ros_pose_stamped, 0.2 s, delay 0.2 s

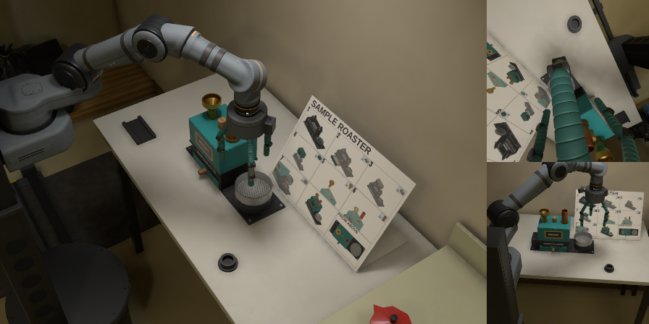R 499 -402 219, 0 0 -100, -99 -11 0, 121. Base. Camera -123 -1347 1368, 38 59 -71, 84 -54 0
pose: {position: {x: 0.4986, y: -0.4021, z: 0.2186}, orientation: {x: -0.744, y: 0.668, z: 0.001, w: 0.001}}
gripper: {position: 0.1214}
base: {forward: 0.0000, left: 0.0000, turn_left: 0.000}

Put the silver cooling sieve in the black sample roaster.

pose: {position: {x: 0.4978, y: -0.4027, z: 0.2203}, orientation: {x: -0.743, y: 0.669, z: 0.002, w: 0.001}}
base: {forward: 0.0000, left: -0.0001, turn_left: 0.000}
